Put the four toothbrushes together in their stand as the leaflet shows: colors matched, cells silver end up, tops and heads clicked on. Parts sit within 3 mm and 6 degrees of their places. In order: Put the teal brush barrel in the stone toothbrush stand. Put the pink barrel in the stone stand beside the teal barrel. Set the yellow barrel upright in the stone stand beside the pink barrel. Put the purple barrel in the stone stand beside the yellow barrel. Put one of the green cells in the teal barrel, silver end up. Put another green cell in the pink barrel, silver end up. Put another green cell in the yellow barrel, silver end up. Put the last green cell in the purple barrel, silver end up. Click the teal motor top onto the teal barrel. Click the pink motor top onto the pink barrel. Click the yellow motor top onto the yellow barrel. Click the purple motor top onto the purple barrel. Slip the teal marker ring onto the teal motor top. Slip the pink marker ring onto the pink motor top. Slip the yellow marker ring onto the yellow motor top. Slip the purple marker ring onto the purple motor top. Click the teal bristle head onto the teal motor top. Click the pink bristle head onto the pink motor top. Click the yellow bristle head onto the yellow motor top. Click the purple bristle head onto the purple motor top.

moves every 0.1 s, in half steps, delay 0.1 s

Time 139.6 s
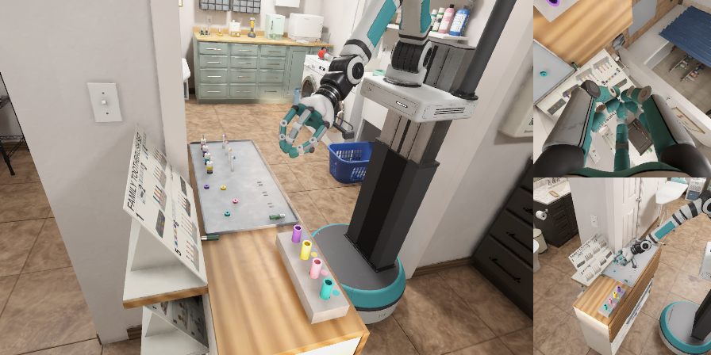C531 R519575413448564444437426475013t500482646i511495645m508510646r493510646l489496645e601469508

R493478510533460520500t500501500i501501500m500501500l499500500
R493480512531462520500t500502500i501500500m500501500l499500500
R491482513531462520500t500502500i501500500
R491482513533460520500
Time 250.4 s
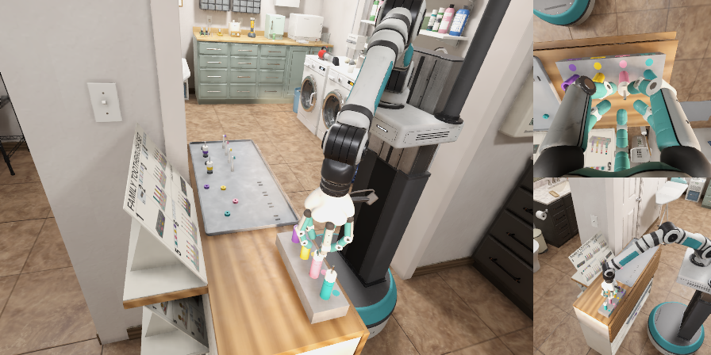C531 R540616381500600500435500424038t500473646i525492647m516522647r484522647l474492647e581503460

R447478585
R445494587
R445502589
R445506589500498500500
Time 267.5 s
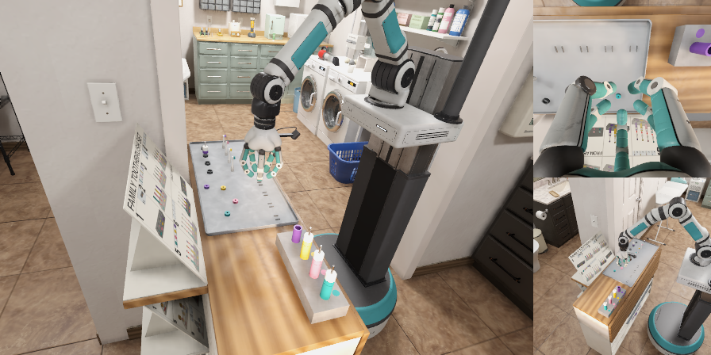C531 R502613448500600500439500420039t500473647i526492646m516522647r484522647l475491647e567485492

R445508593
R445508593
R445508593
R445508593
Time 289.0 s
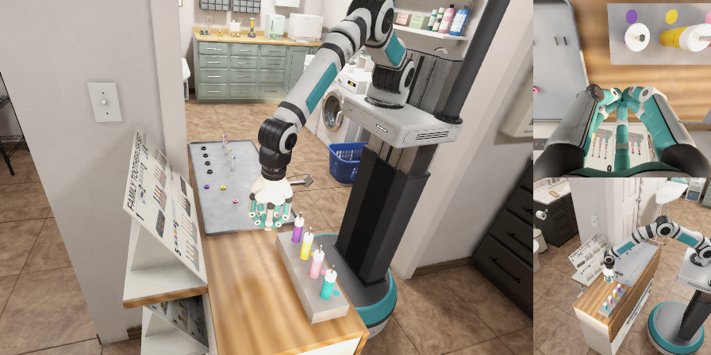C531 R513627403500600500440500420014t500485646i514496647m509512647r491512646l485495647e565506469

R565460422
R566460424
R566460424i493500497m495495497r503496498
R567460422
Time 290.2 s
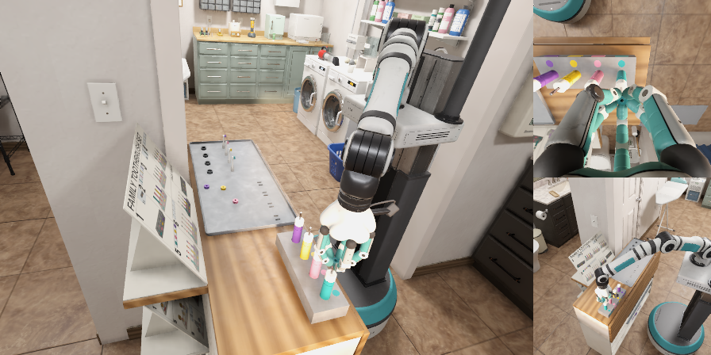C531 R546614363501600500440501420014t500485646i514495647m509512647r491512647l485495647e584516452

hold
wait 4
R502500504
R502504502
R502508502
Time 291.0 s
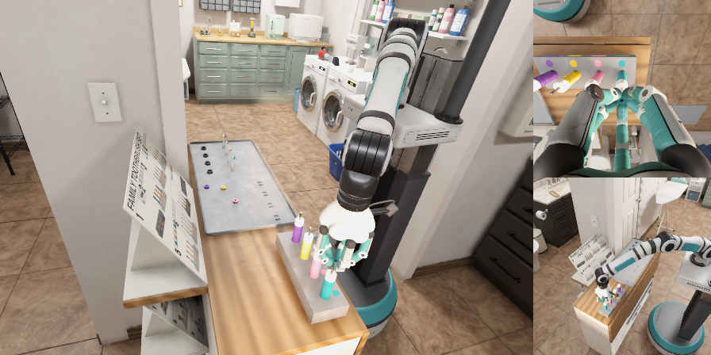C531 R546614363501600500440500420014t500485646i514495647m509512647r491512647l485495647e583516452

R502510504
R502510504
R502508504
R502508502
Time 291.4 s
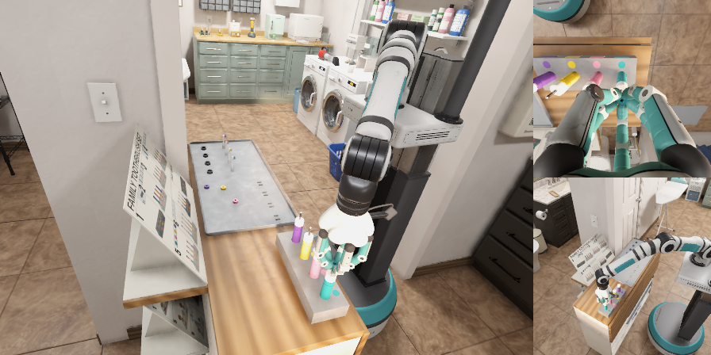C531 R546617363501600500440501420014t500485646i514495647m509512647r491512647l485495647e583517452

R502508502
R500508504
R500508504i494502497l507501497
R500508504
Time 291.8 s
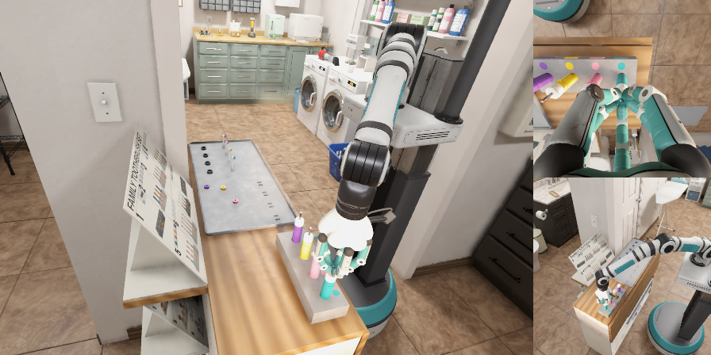C531 R546620363501600500440501420014t500485646i514495647m509512647r491512647l485495647e583519451

R502508502
R502510502
R502506504
hold
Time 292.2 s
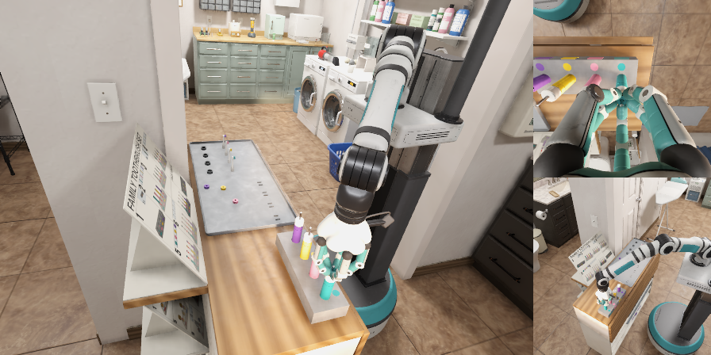C531 R546622363501600500440501420014t500485646i514496647m509512647r491512647l485495647e583520451

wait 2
Rt500502499i497500498m498497498r502498498l503501498
Rt500501500i499500500m500499500r500499500l501500500
Rt500499500i501500500m500501500r500501500l499500500
Ri501500500m500501500r499501500
Rt500499500m501501500l499500500
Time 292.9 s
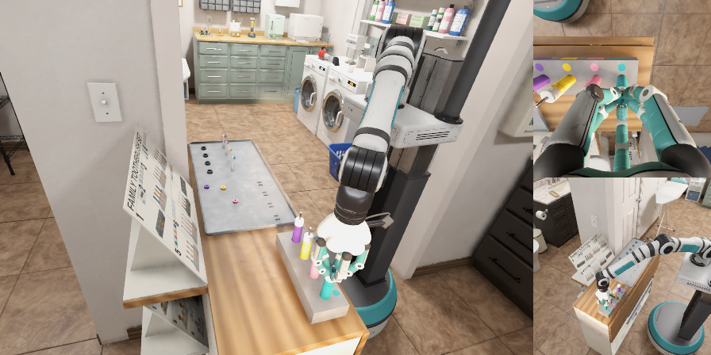C531 R546622363501600500440500420016t500484647i516496647m509513647r490513647l484495647e583520451

Rt500499500i501499500m501501500r499501500l499499500
Rt500495500i505498500m503504500r497504500l495498500
Rt500492500i508497500m505506500r496506500l493498500
hold
Ri504498500m503504500l496499500
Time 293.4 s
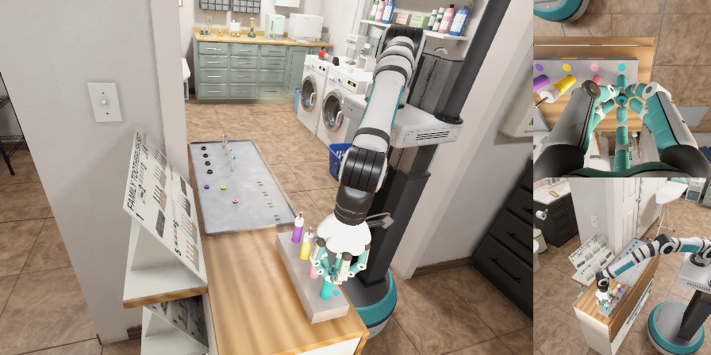C531 R546622363501600500440500420029t500477647i522493647m513518647r487518647l478493647e583520451

Rr499502500
hold
hold
R500490502
R498470506
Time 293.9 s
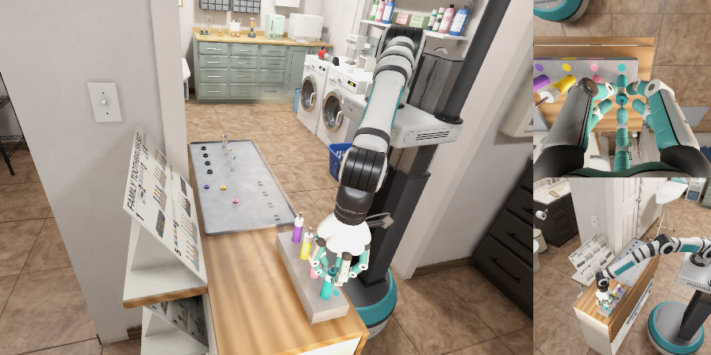C531 R546622363501600500440501420033t500475647i523492647m515520647r486520647l477492647e583520451

R497442512
R484436533
R464452564
R449478587
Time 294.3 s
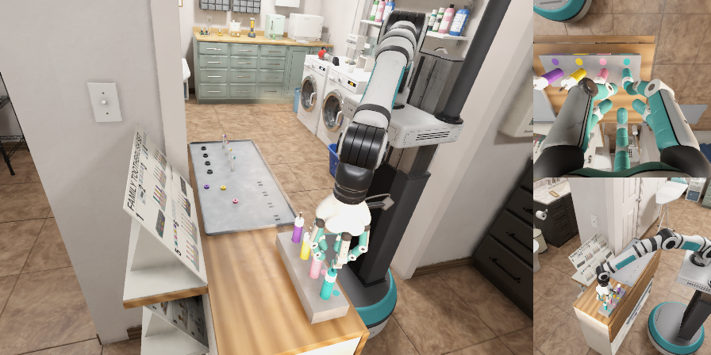C531 R543611368500600500440500420033t500475647i523492647m515520647r486520647l476492647e583513454

R446500595
R446516595
R447524593
R447526593
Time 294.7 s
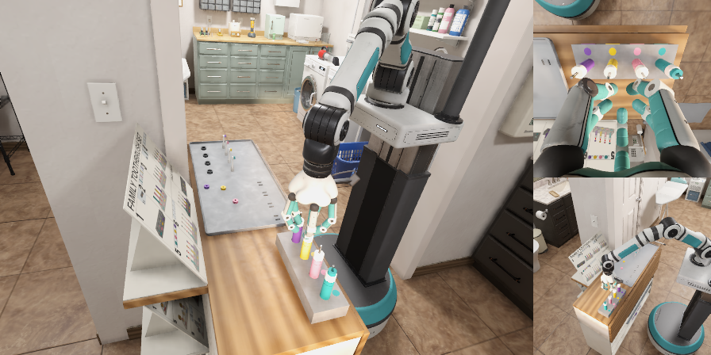C531 R531613388501600500440500420033t500475647i523492647m515520647r486520647l476492647e578501464

R445524593500500502500
R445524593
R447526593
R447526591
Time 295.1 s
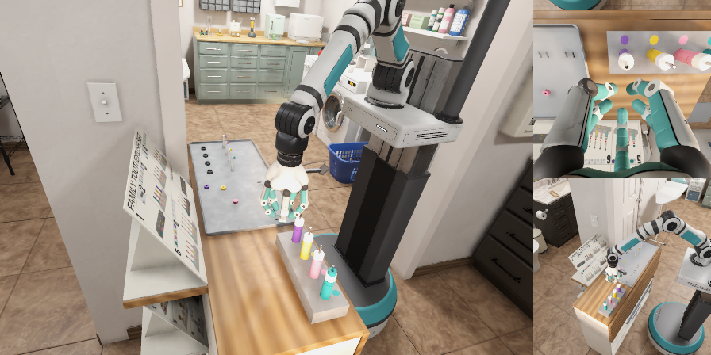C531 R516620410500600499440500420033t500475647i523492647m515520647r486520647l476492647e570496474

R445526591
R445526593
R447526593
R447526593
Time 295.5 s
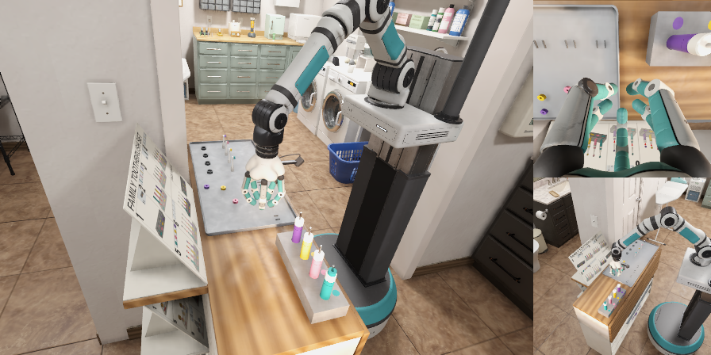C531 R504626430500600500440500420033t500475647i523492647m515520647r486520647l476492647e562496481

R445526591
R447526591
R447528593
R453534583
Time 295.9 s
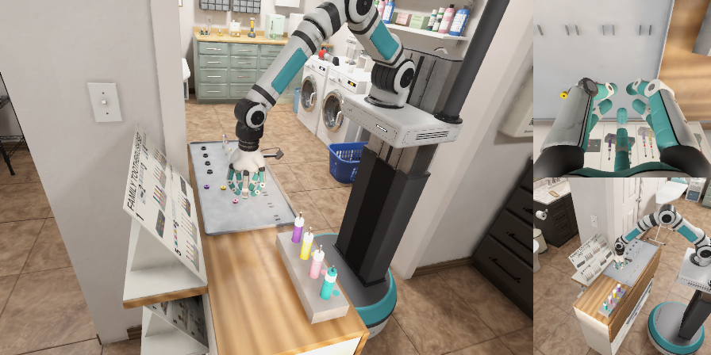C531 R493632447500600499440500420033t500475647i523492647m515520647r486520647l476492647e556498487

R466542560
R480542537
R493526516
R500510504
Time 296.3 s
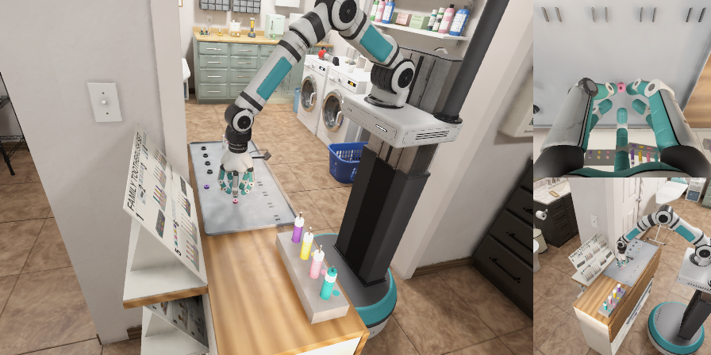C531 R485641459500600500440500420033t500475647i523492647m515520647r486520647l476492647e549504492

R502502502
hold
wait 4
R500500502
R500504502
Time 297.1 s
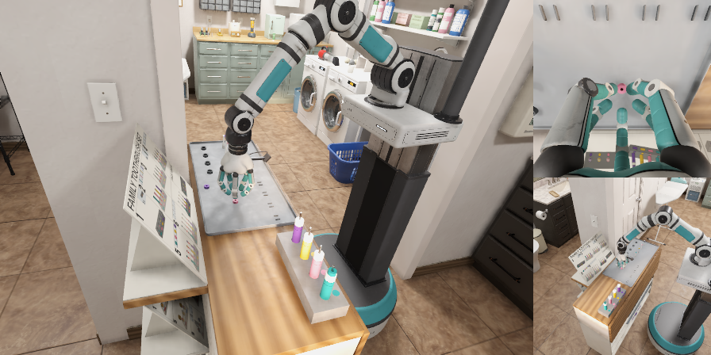C531 R485641459500600500440500420033t500475647i523492647m515520647r486520647l476492647e548505492

R500516502
R500528504
R500534504
R500534502
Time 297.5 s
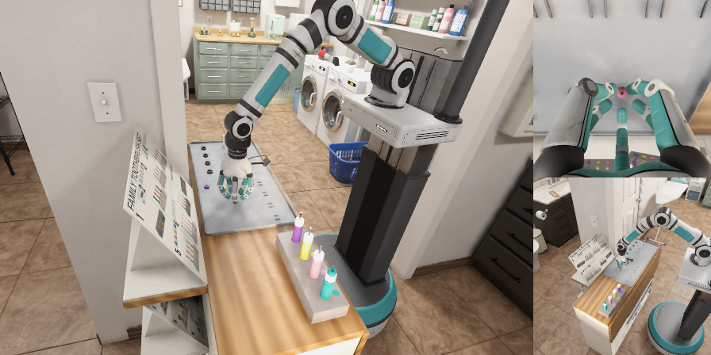C531 R485646459500600500440500420033t500475647i523492647m515520647r486520647l476492647e547508491

R500522502
R502508502
hold
R502502502
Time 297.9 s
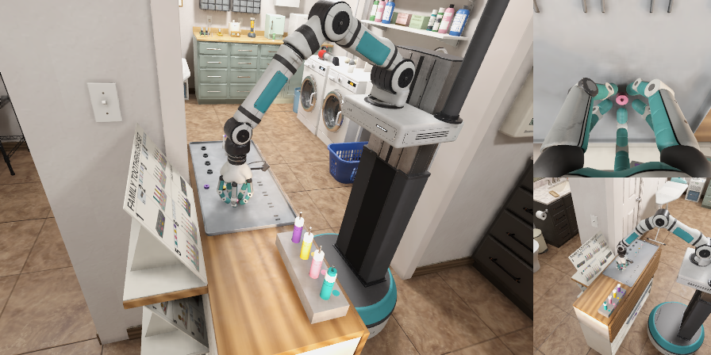C531 R485650459500600500440500420033t500475647i523492647m514520647r486520647l477492647e545511491

Rl500500499
hold
Rt500502500i498501500m499498500r501499500l502501500
Rt500505500i495502500m497496500r503496500l504502500
R502502504
Rt500505500i495502500m497496500r503496500l505502500
Rt500505500i495502500m497496500r503496500l505501500
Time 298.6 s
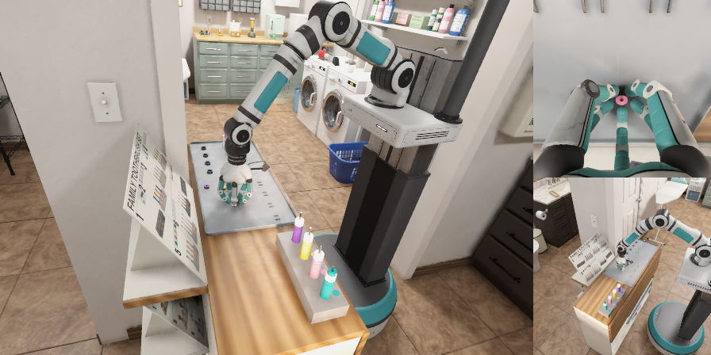C531 R485650459500600500440500420026t500479647i520494647m512517647r488517647l480494646e545511490

Rt500505500i495502500m497496500r503496500
Rt500505500i495502500m497496500r503496500l505501500
Rt500505500i495502500m497496500r503496500l505502500
Rt500500499i499500500m500500499r500500499l505502500
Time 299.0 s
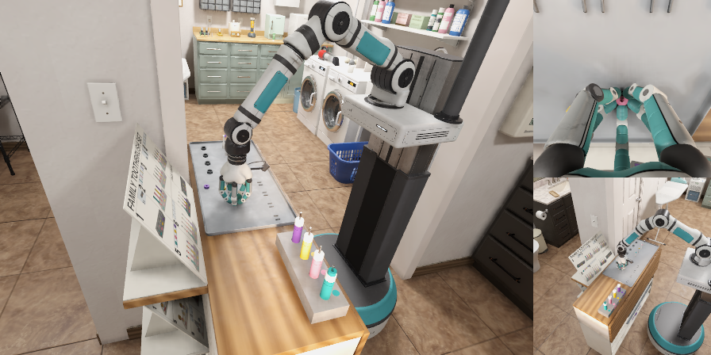C531 R485650459500600500440500420016t500484647i515495647m510513647r490513647l484495647e545511491

Rt500504498i495501497m497496497r503496497l504501498
Rt500505497i493502496m496494496r504494496l505502496
hold
Ri494502497
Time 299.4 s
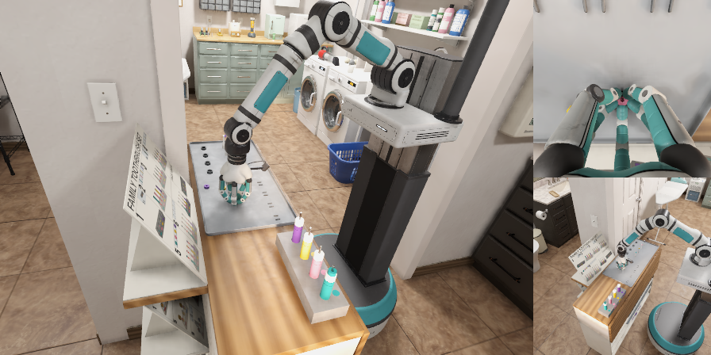C531 R485650459500600500440500420015t500485647i514496647m509513647r491513647l486495647e545511491

Rr504495497
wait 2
R502498502
R504488502
R506466498
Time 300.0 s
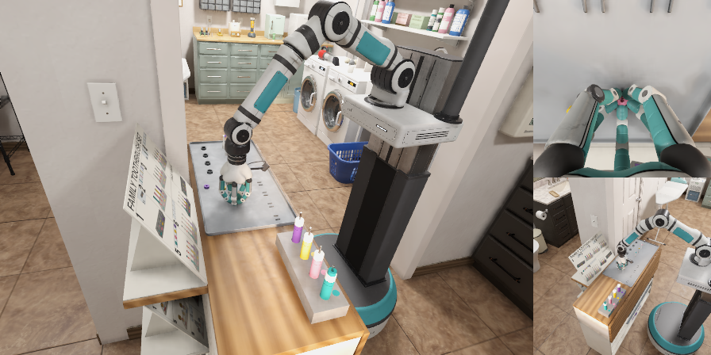C531 R485650459500600500440500420015t500485647i514496647m509513647r491513647l486495646e545511491

R509444489
R524432469
R541430445
R552438429
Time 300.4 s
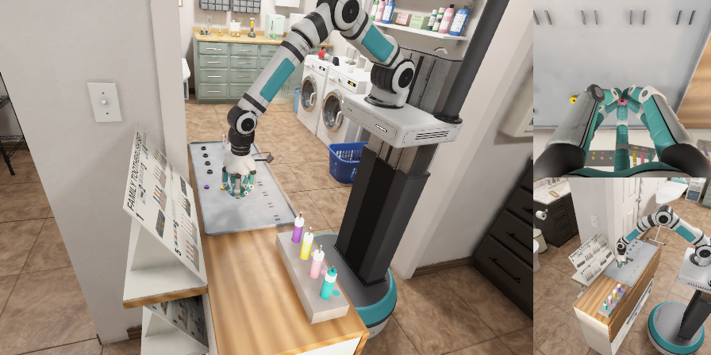C531 R490636452500600500440500420015t500485647i514496647m509513647r491513647l486495646e552501489

R555450421
R557460416
R559466416
R559468416
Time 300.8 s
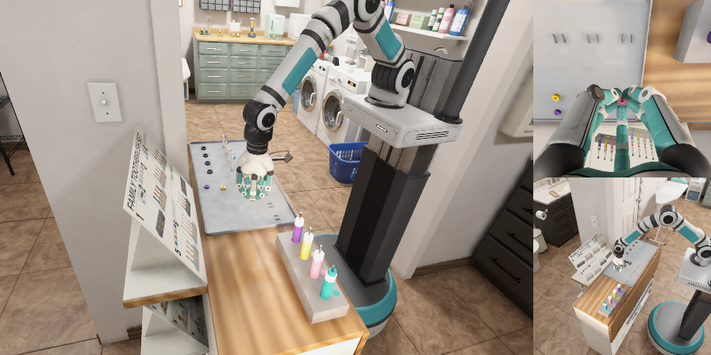C531 R502628436500600500440500420015t500485647i514496647m509513647r491513647l486495646e560497484

R559468414
R559468414
R559470416
R559468416
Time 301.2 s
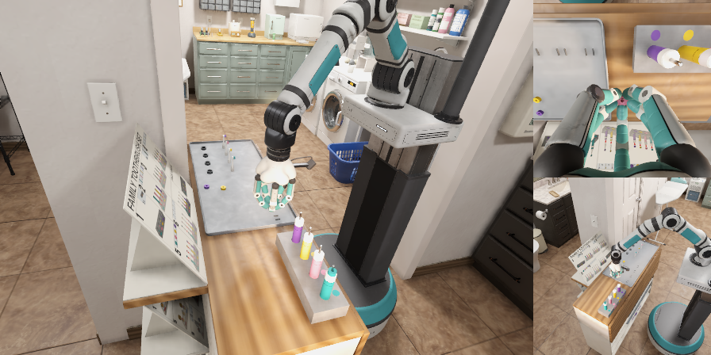C531 R517621414500600500440500420015t500485647i514496647m509513647r491513647l486495646e570495475

R561468416
R561468414
R559470414
R559470416
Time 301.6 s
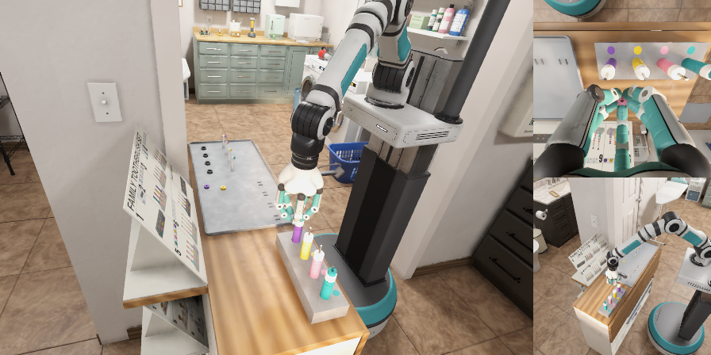C531 R529615397500600500440500420015t500485647i514496647m509513647r491513647l486495646e576496470

R557472418
R548492433
R537512450
R521518475
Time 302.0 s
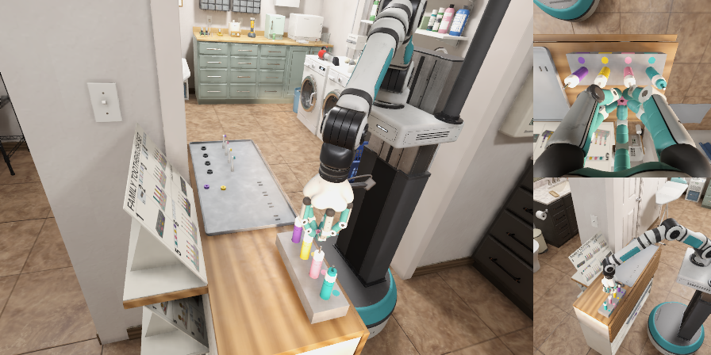C531 R541613379500600500440500420015t500485647i514496647m509513647r491513647l486495646e582503461

R508512494
R500504504
hold
hold
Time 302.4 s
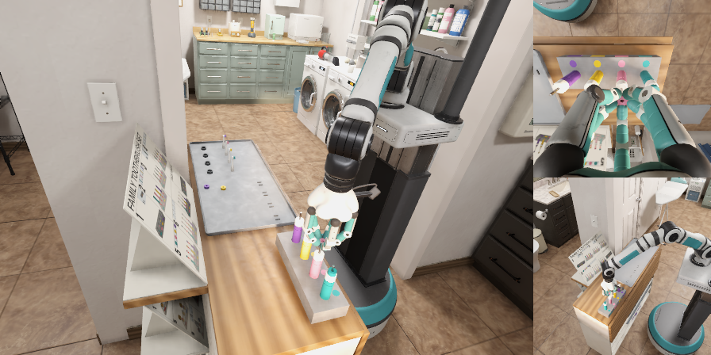C531 R542615378500600500440500420015t500485647i514496647m509513647r491513647l486495646e582504460

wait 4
R500500504
R500504504
R500506502
R502508502
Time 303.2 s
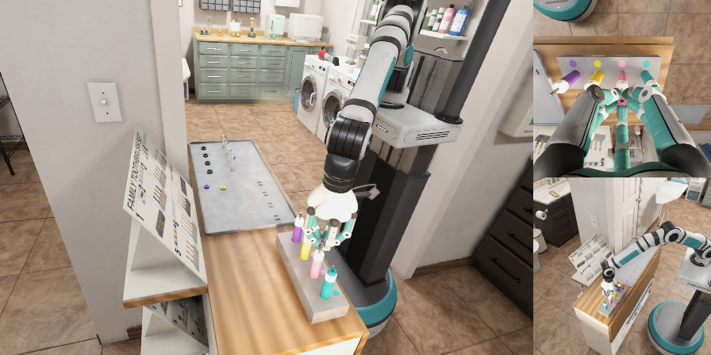C531 R542615378500600500440500420015t500485647i514496647m509513647r491513647l486495646e582504459

R502508504
R502510504
R500510504
R500508502
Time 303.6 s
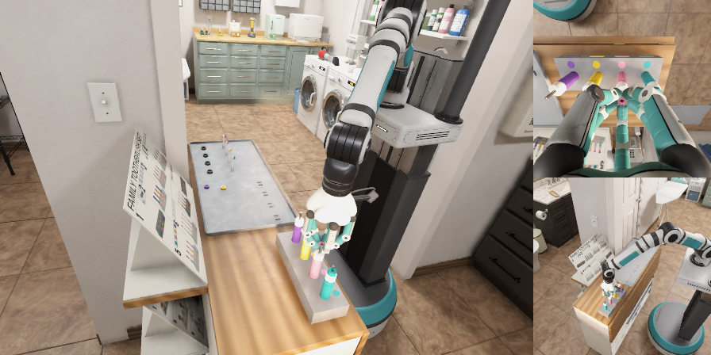C531 R542618378500600500440500420015t500485647i514496647m509513647r491513647l486495646e582505459

R502506502
R502508504
R502510504
R500510502
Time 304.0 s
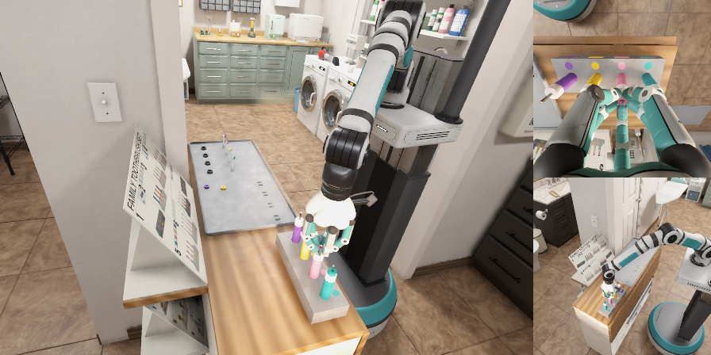C531 R542620378500600500440500420015t500485647i514496647m509513647r491513647l486495646e581507458

R500508502
R502506504
hold
hold
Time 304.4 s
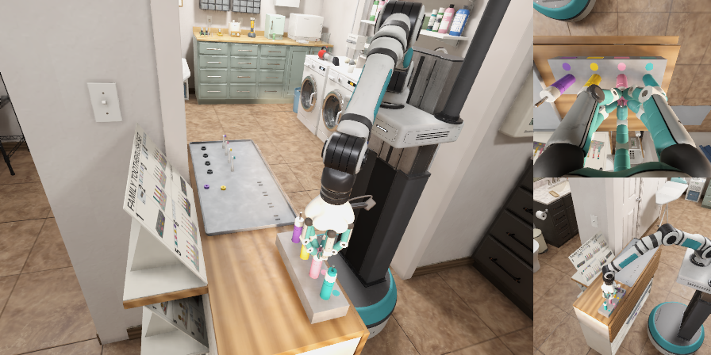C531 R542622378500600500440500420015t500485647i514496647m509513647r491513647l486495646e581508458

hold
Rt500503499i495501498m498496498r503497498l503502499
Rt500501499i498500499m499498499r501499499l501501499
Rt500499500i501500500m500501500r500501500l499500500
hold
Rt500499500i501500500m501501500r499501500l499500500
Rt500499500i501500500
Rt500497500i503499500m502503500r498502500l497499500
Rt500493500i507497500m504505500r496505500l494498500
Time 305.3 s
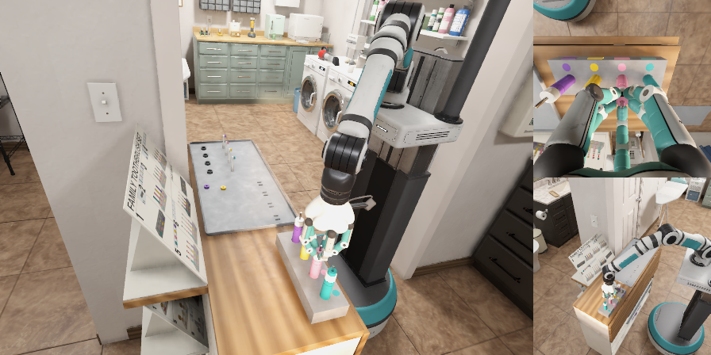C531 R542622378500600500440500420019t500483647i515496647m510515647r490514647l484495647e581508458

Rt500492500i508497500m504505500r496506500l493497500
Rr497504500l495498500
hold
hold
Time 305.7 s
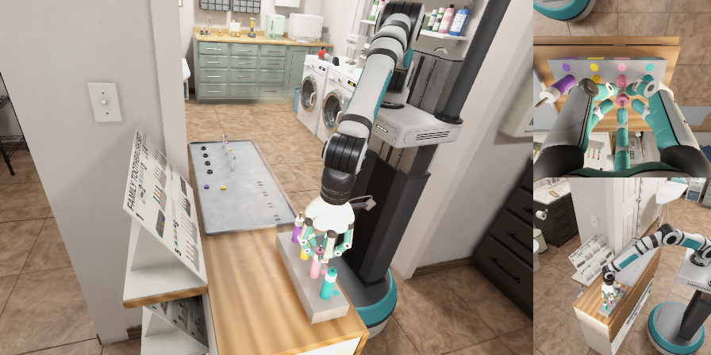C531 R542622378500600500440500420032t500475647i523493647m514520647r486520647l477492646e581508458

R500496502
R500492502
R500484504
R498458508
R493438516
